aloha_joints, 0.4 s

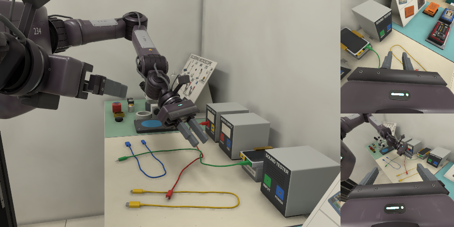R joints -29 73 54 118 -66 53 -120, 396 -258 337, 20 92 -34, 97 -24 -7, 110. L joints 100 43 -120 113 -14 -24 -74, 570 24 136, 63 -51 -59, -63 -78 0, 28. Torso joints 674. Base. Camera 590 -699 433, -13 95 -30, 99 13 0
[1.743, 0.757, -2.093, 1.968, -0.253, -0.416, -1.297, 0.25, -0.512, 1.274, 0.944, 2.061, -1.155, 0.932, -2.093, 1.00, 0.674, 0.000, 0.000, 0.000]

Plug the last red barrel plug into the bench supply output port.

[1.722, 0.766, -2.150, 1.877, -0.151, 0.016, -1.632, 0.25, -0.512, 1.275, 0.944, 2.060, -1.155, 0.933, -2.094, 1.00, 0.674, 0.000, 0.000, 0.000]
